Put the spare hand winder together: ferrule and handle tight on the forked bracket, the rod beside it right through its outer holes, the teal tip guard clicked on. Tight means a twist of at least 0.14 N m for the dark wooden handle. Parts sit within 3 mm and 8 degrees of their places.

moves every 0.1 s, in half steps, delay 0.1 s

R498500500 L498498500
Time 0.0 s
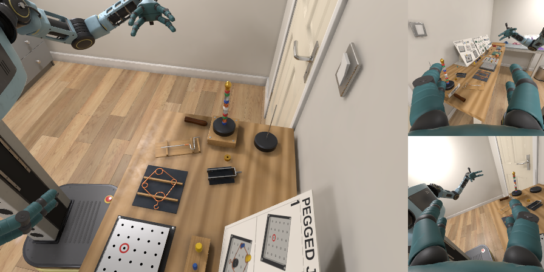C549 R423590302520509598589540478112t519434631i519566631m481566631r481434631e344617264 L458599457523507403403500477112t519566631i519434631m481434631r481566631e377624490

R501502506502500500500
R504508516504498499500
R515520536512496500500
R526534561520494501500 L498500500
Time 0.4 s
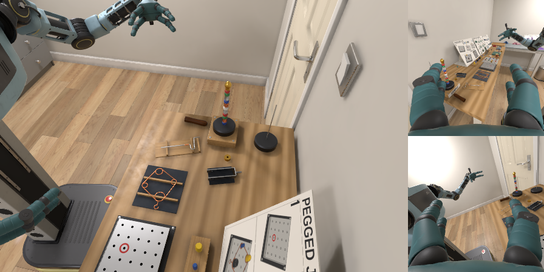C549 R424591304519508598589540479112t519434631i519566631m481566631r481434631e344617264 L458599457523507403403500477112t519566631i519434631m481434631r481566631e377624490

R539540580529492504500
R546536589537490505500
R546526577537492505500e543530519
R538514558533492504500e541526517
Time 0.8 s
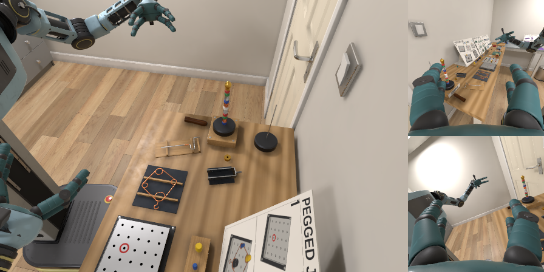C549 R430597317514491599589545492112t519434631i519566631m481566631r481434631e348621266 L458599457523507403403500477112t519566631i519434631m481434631r481566631e377624490

R523504533523496503500
R510500517
hold
hold
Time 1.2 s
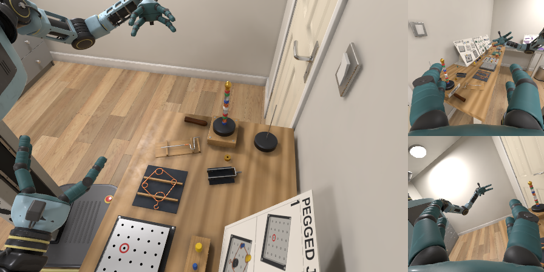C549 R435598323511479597589547500112t519434631i519566631m481566631r481434631e353625269 L458599457523507403403500477112t519566631i519434631m481434631r481566631e377624490

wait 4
R496498499
hold
hold
hold
B501499500
B507496500
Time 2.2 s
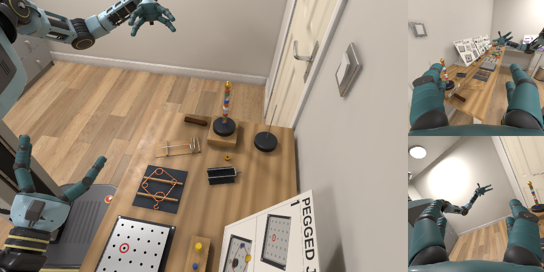C549 R435597323511479597588547500112t519434631i519566631m481566631r481434631e353625269 L458599457523507403403500477112t519566631i519434631m481434631r481566631e377624490

B517489501
B529481502
B539475502
B546470502
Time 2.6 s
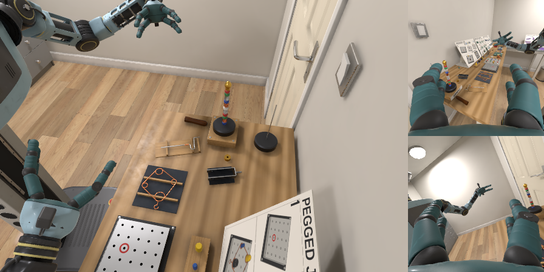C549 R442597318511479597589546500112t519434631i519566631m481566631r481434631e360625264 L465599452523507403403501477112t519566631i519434631m481434631r481566631e384624485

B551467503
B553466503
B552467503
B547470503
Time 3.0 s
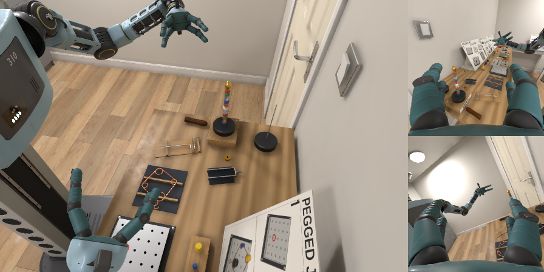C549 R466598304510479597588547501112t519434631i519566631m481566631r481434631e382625251 L488599438524507403403500476112t519566631i519434631m481434631r481566631e404624472

B541474503
B532479502
B521486501
B509494500
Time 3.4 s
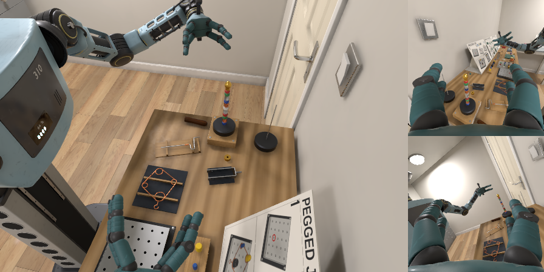C549 R483598294510479597588547501112t519434631i519566631m481566631r481434631e400625240 L503599428525507403403500475112t519566631i519434631m481434631r481566631e420624461

hold
hold
hold
hold
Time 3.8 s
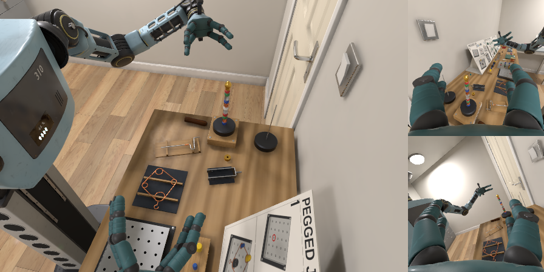C549 R482597294510479597589546501112t519434631i519566631m481566631r481434631e402625238 L503599429524507403403501476112t519566631i519434631m481434631r481566631e423624460

hold
hold
hold
hold
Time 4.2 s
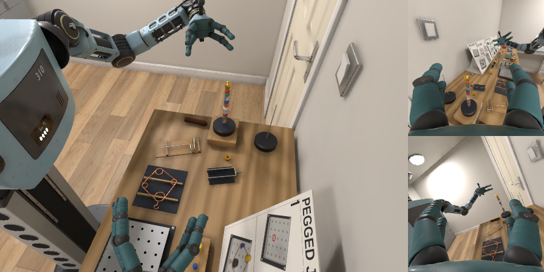C549 R483598293510479597588547501112t519434631i519566631m481566631r481434631e403625238 L504599428524507403403500476112t519566631i519434631m481434631r481566631e423624460

hold
hold
R501508508493500505500t500504500i500496500m500496500r500505500
R504520518483500510500t500512500i500488500m500488500r500512500
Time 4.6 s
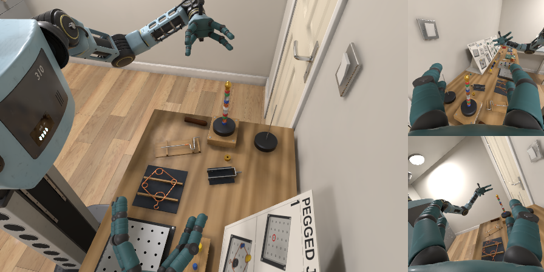C549 R483598294510479597588547501112t519434631i519566631m481566631r481434631e403625238 L504599428524507403403500475112t519566631i519434631m481434631r481566631e423624460

R511542537464500521500t500512500
R517560554450500531500t500511500i500489500m500489500r500511500
R523574570436502539500t500511500i500490500m500490500r500511500
R527582579429504542500t500511500i500489500m500489500r500511500
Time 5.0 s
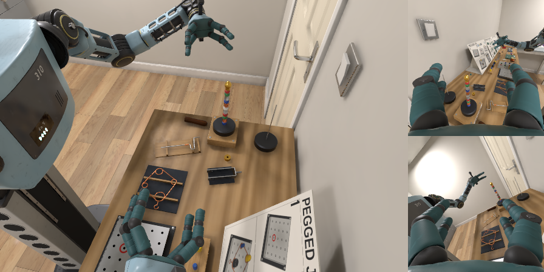C549 R486605301510500599582557491088t519449631i519553632m481553632r481447631e405619234 L504599428525507403403500475112t519566631i519434631m481434631r481566631e423624460

R531586585425508542500t500511500i500489500m500489500r500511500
R538586586423512542500t500511500i500490500m500490500r500511500
R544584589423518540500t500511500i500489500m500489500r500511500
R549580596420524537500t500505500i500489500m500489500r500510500
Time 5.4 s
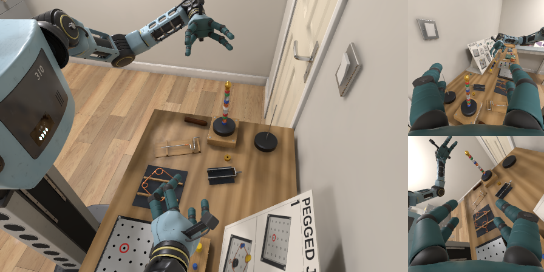C549 R492621315507543590564567463062t519463632i519541632m481541632r481460632e418608230 L504599428525507403403500475112t519566631i519434631m481434631r481566631e423624460

R554576606420528533500t500504499i500496499m500496499r500504499
R559574613419530529500i500495499m500495499r500504499
R562572619421534525500t500508498i500491498m500491498r500509498
R565570625420536521500t500501500i500498500m500498500r500502500
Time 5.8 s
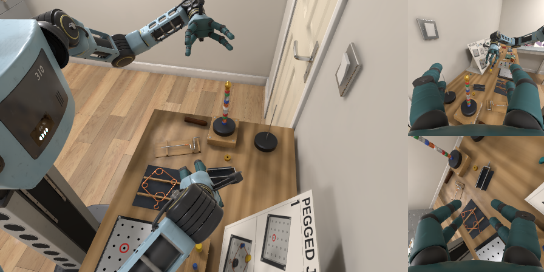C549 R501636332504579562543554428048t519468631i519533631m481533631r481468631e442611243 L504599428525507403403500475112t519566631i519434631m481434631r481566631e423624460

R569568626421536516500t500506500i500490499m500490499r500510499
R569566626423536512500t500497501i500502501m500502501r500497501
R562570615431532509500
R551574594442528506500
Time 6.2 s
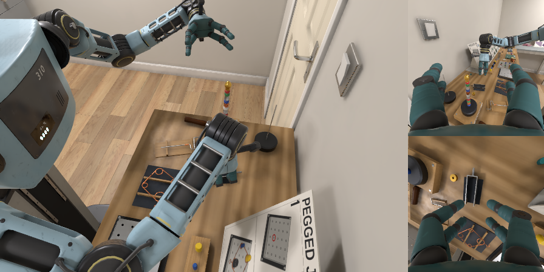C549 R514649352500598522521521405039t519471631i519527631m481527631r481473631e465607275 L504599428525507403403500475112t519566631i519434631m481434631r481566631e423624460

R530570559462518501500
R512558527r500499500
R501538506i500501500m500501500
R498522500
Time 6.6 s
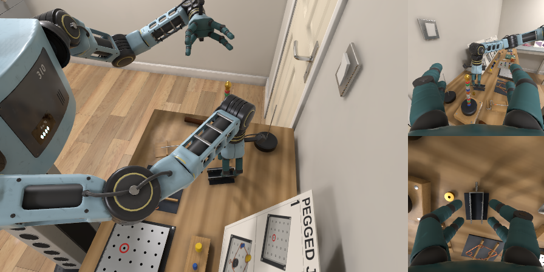C549 R519660361498600500512501401045t519469631i519530631m481530631r481469631e468602303 L504599429525507403403500475112t519566631i519434631m481434631r481566631e423624460

R498508500
R498502500
hold
hold
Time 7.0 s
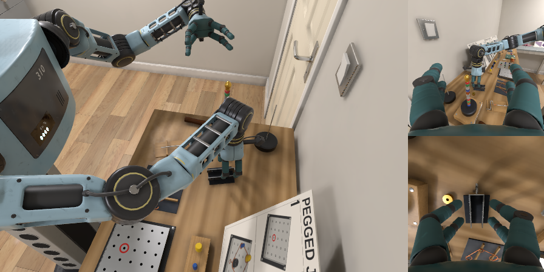C549 R519662361500600500512500401046t519469631i519531631m481531631r481469631e467603305 L504599429524507403403500476112t519566631i519434631m481434631r481566631e423624460

hold
hold
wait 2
R497498496
hold
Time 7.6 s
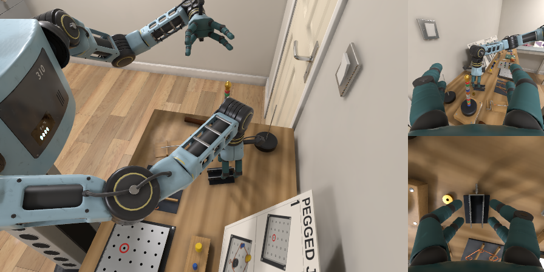C549 R519662361500600500511500401046t519469631i519531631m481531631r481469631e468603304 L504599429524507403403500475112t519566631i519434631m481434631r481566631e423624460

hold
hold
hold
R497508496
R497518496
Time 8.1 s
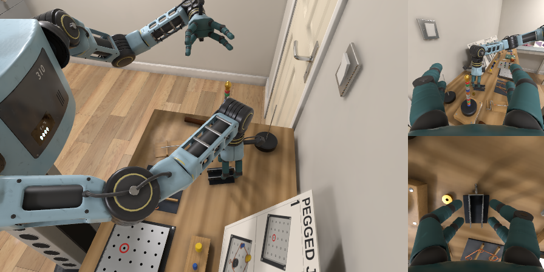C549 R519662361500600500511500401046t519469631i519531631m481531631r481469631e468603304 L504599428524507403403500475112t519566631i519434631m481434631r481566631e423624460

R497526496
R497530496
R497528496
R497524496
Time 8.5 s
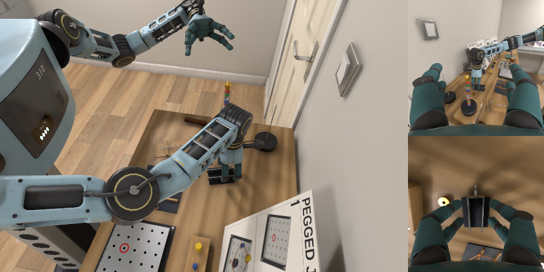C549 R519667361500600500511500401046t519469631i519531631m481531631r481469631e467604305 L504599428524507403403500475112t519566631i519434631m481434631r481566631e423624460

R497516496
hold
R498502498
hold
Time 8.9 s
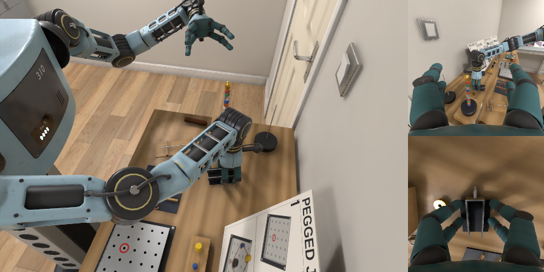C549 R519670361500600500511500401046t519469631i519531631m481531631r481469631e466605305 L504599428524507403403500475112t519566631i519434631m481434631r481566631e423624460

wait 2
R498498500t500512500i500488500m500488500r500512500
hold
Rt500503500i500498500m500498500r500502500
Rt500508498i500486496m500486496r500514496
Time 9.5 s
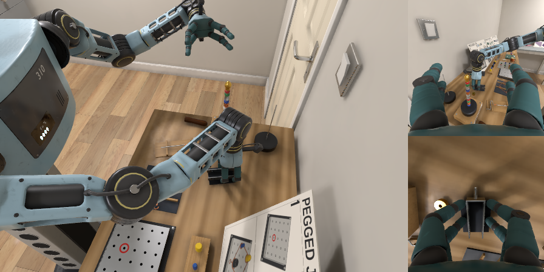C549 R519670361500600500511500401030t519477631i519523631m481523631r481476631e466605306 L504599428524507403403500475112t519566631i519434631m481434631r481566631e423624460

Rt500519492i500470487m500471487r500529487
Rt500529486i500458475m500458475r500542475
Rt500528486i500458474m500458474r500542474
hold
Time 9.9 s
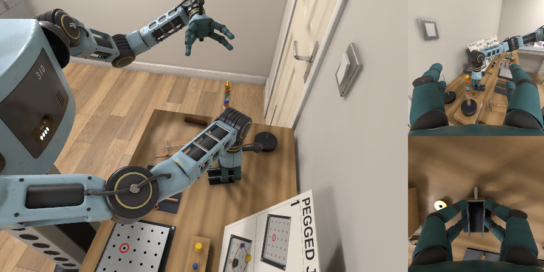C549 R519670361500600500511500401025t519480630i519521631m481521631r481480630e466605306 L504599428524507403403500475112t519566631i519434631m481434631r481566631e423624460

Rr500540475
hold
R498494498
R498486498
R498474498
R497466496
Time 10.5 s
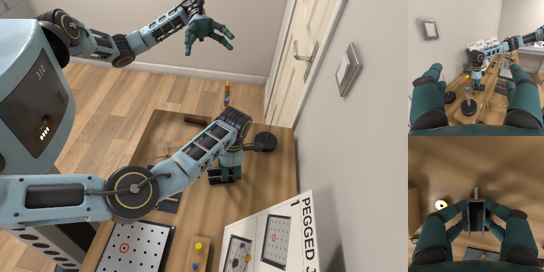C549 R520669361500600500511500401024t519480630i519521631m481521631r481480630e466605306 L504599428524507403403500475112t519566631i519434631m481434631r481566631e423624460

R497464496
R497470496
R498480498
hold
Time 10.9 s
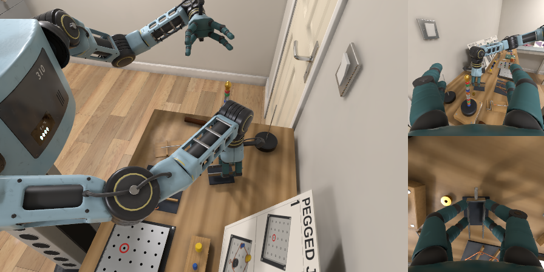C549 R520663361500600500511500401024t519480630i519521631m481521631r481480630e468603304 L504599428524507403403500475112t519566631i519434631m481434631r481566631e423624460

hold
hold
R497488496 Lt500494500i500506500m500506500r500494500
R497480496 L495496495t500488500i500512500m500512500r500488500
R499472494504496497500e502500488 L486488484505500505500t500488500i500512500m500512500r500488500
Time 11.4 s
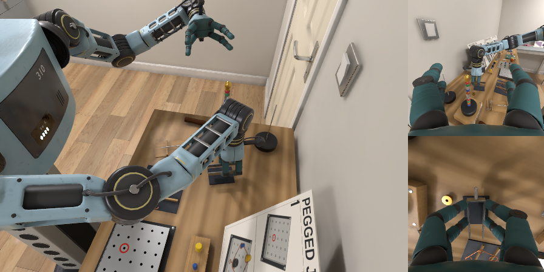C549 R520662361500600500511500401024t519480630i519521631m481521631r481480630e468602304 L504599428524507403403500475112t519565631i519435631m481435631r481565631e423624460

R501470492509492493500 L473478467509500511500t500489500i500511500m500511500r500489500
R504476483517484488500 L456462445518500518500t500489500i500511500m500511500r500489500
R507486477522478485500 L444450427523500523500t500489500i500511500m500511500r500489500
R511492474526472482500 L434442414528500527500t500489500i500511500m500511500r500489500
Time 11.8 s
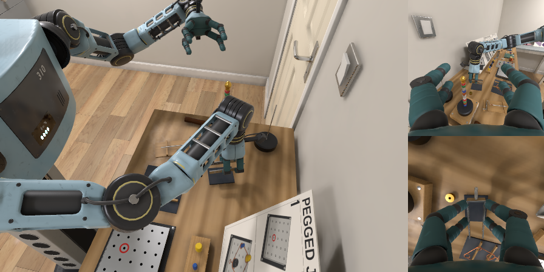C549 R520658360504600506517505402024t519480630i519521631m481521631r481480630e468604296 L500595423524515404403495475080t519547631i519451631m481451631r481549631e419622463

R510496472530470482500 L431440406530500530500t500489500i500511500m500511500r500489500
R508496471529468478500 L434444400532500532500t500489500i500511500m500511500r500489500
R506494469531468476500 L440448393535498534500t500488500i500511500m500511500r500489500
R502494467533466472500 L447458386537496535500t500495500i500512500m500512500r500488500
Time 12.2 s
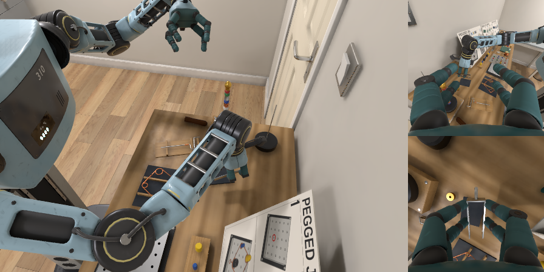C549 R522657357512597521533516407024t519480630i519521631m481521631r481480630e467607285 L490587410521533408405485473057t519535631i519462631m481462631r481538631e418615468

R499494464534464467500 L454466383539494537500t500494500i500505500m500505500r500495500
R495492460533464463500 L464478380541490537500i500505500m500505500r500495500
R491492459533464459500 L476488376543488537500t500491498i500510497m500510497r500490497
R487490459533466457500 L489502372545486534500t500498499i500502499m500502499r500498499
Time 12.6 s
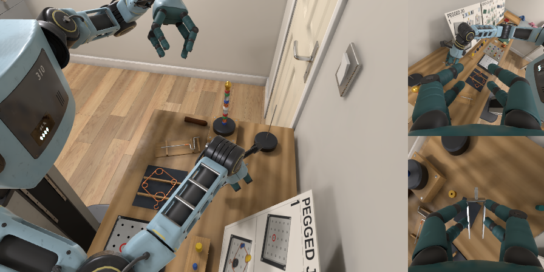C549 R523656351524586545558524422024t519480630i519521631m481521631r481480630e459613266 L481582388512560421411471464038t519526631i519472632m481472632r481528632e434597469

R482490458530468456500 L501512371545484532500t500501500i500501500m500501500r500499500
R478490458528472456500 L514526373546484528500i500498501m500498501r500502501
R474490459527474456500 L524534376546480526500
R475490465525478460500 L533540385545474520500i500499500m500499500r500501500
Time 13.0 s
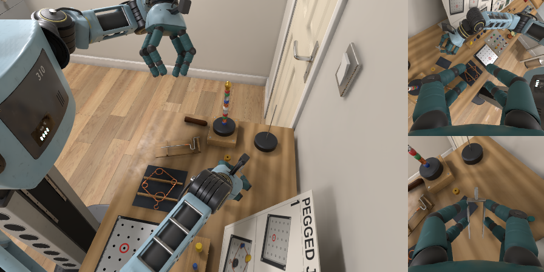C549 R521654345533572561575520436024t519480630i519521631m481521631r481480630e450616255 L481584370505578438420466451034t519525631i519475631m481475631r481525631e452591456

R478492469522480465500 L539540394544464514500
R483494480515486476500 L543536414542448500500
R489496489508492485500 L544530434539436489500e535432411
L545532458535428477500e519432433
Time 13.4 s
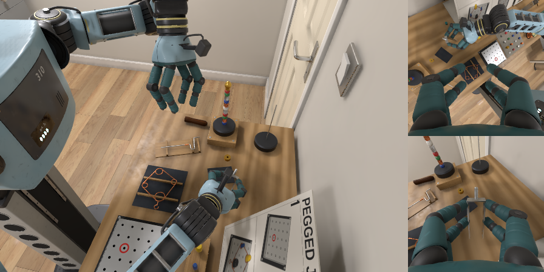C549 R517652340539555574585509448024t519480630i519521631m481521631r481480630e440617246 L489592351508593464438477425036t519526631i519474631m481474631r481526631e467579432

L547540476533424472500e512440440
Rt500526488i500458473m500458473 L550558495528424466500e508466455
L550574512525424460500e505474463
L548588528521428457500e503484475
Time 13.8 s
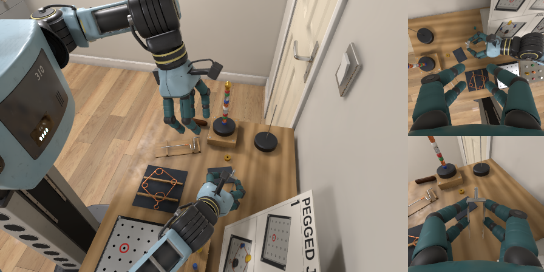C549 R517652340540553575586508449024t519480630i519521631m481521631r481480630e440617245 L497600347532594491474500404036t519526631i519474631m481474631r481526631e469572423

L548598540516434455500e504500481
L545604551513442458500e505518489
L542606555511448460500
L536606560509454460500
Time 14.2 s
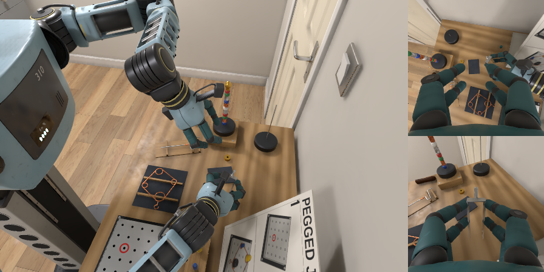C549 R517652340539553575586508449024t519480630i519521631m481521631r481480630e440617245 L506617354552584516512511401036t519526631i519474631m481474631r481526631e469573421

L534606562507460461500
R498498500 L531606565505464463500
L531606567503466463500e504540497
Re502500502 L531606567503468465500e503536490
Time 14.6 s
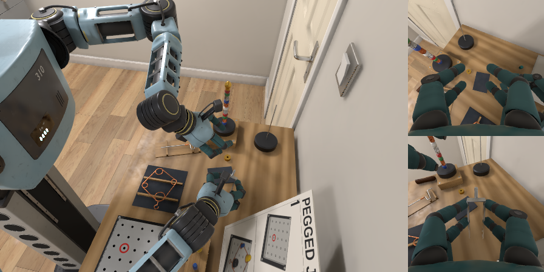C549 R517652340539553575586508449024t519480630i519521631m481521631r481480630e440617245 L512632363562572530535509407036t519526631i519474631m481474631r481526631e470579421

L531604565503470465500e502544482
L527598555503476473500e500548484
L522590542502484482500
L516572528501492490500
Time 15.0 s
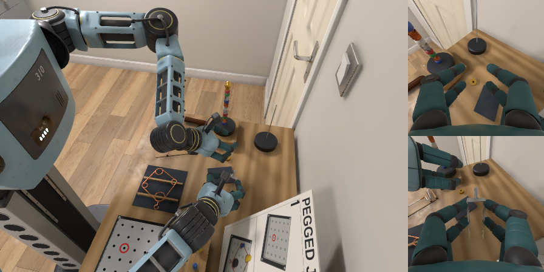C549 R517652339539553575586508449024t519480630i519521631m481521631r481480630e440616245 L518650373568559543552502415036t519526631i519474631m481474631r481526631e470586419

L510552517
L505532509
hold
L500506502
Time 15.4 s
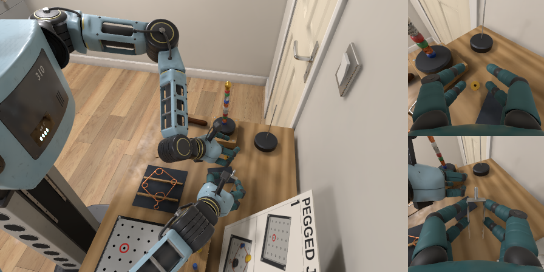C549 R517652339539553575586508449024t519480630i519521631m481521631r481480630e440616245 L520660377569556546555500417036t519526631i519474631m481474631r481526631e470592417

hold
hold
L498498502
hold
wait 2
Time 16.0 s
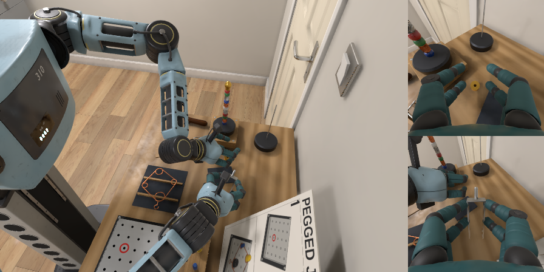C549 R517652339539553575586508449024t519480630i519521631m481521631r481480630e440616245 L520661377569556546555500417036t519526631i519474631m481474631r481526631e470592417

hold
R499498504 L496498503
hold
hold
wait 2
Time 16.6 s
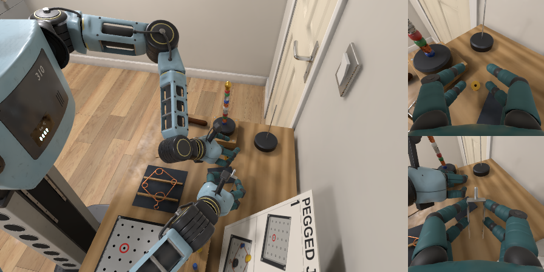C549 R517652340539553575586508449024t519480630i519521631m481521631r481480630e440617246 L520661377569556546555500417036t519526631i519474631m481474631r481526631e470592417

L499508504
L501516506
L503526506
L503530506
L503530506
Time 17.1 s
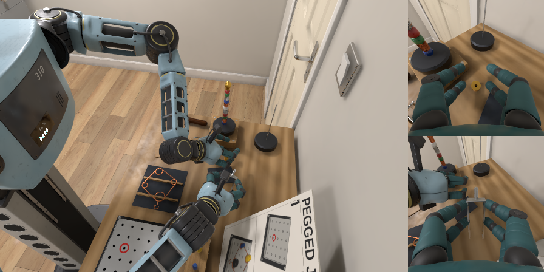C549 R517652340539553575586508449024t519480630i519521631m481521631r481480630e440617246 L521663378569556546555500417036t519526631i519474631m481474631r481526631e470593417

L503524506
R496498503
L498508502
L498502502
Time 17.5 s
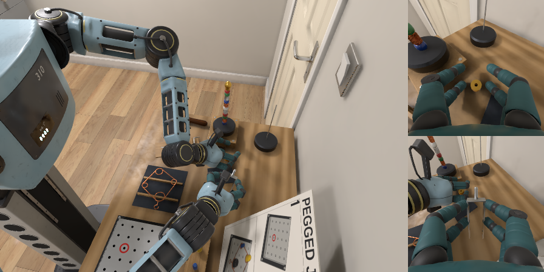C549 R517652340539553575586508449024t519480630i519521631m481521631r481480630e440617246 L522667378569556546555500417036t519526631i519474631m481474631r481526631e469596416

hold
hold
Lt500495500i500505500m500505500r500495500
Lm500510500
L500498502t500495500m500504500
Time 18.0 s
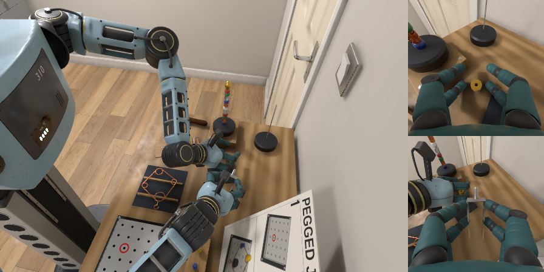C549 R517652340539553575586508449024t519480630i519521631m481521631r481480630e440617246 L522668378569556546555500416034t519525631i519475631m481474631r481525631e469596416

Lt500495500i500504500m500505500r500496500
Lt500496500i500504500m500503500r500496500
Li500504500r500496500
Lt500497499i500504499m500504499r500496499
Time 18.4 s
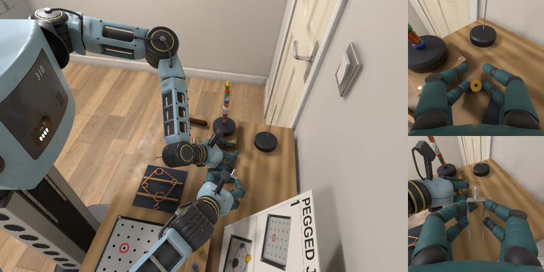C549 R517652340539553575586508449024t519480630i519521631m481521631r481480630e440617246 L522668378569556546555500417020t519517631i519481631m481482631r481519631e469596416

Lt500494498i500508497m500509497r500492497
Lt500499500i500501500m500502500r500498500
Lt500498499i500504499m500506498r500494498
Lt500503501i500497502m500499501r500499501
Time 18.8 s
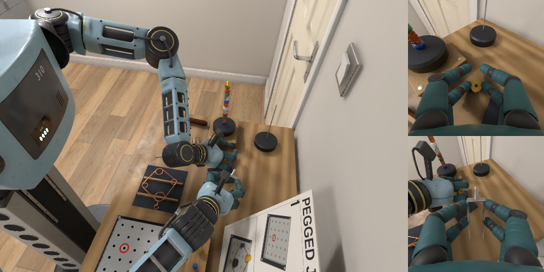C549 R517652340539553575586508449024t519480630i519521631m481521631r481480630e440617246 L522668378569556546555500417013t519514630i519485630m481484631r481517631e469596416

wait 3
Rt500525489i500458472m500458472 Lr500498500
hold
L498498500
L498494500
L496488501m500501499
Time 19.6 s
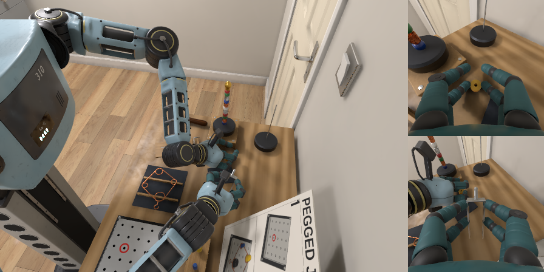C549 R517652340539553575586508449024t519480630i519521631m481520631r481480630e440617246 L522668378569556546555500417017t519516631i519483631m481482632r481517632e469596416

L494476499r500498499
L492468497m500502499
L489466495
L492470497
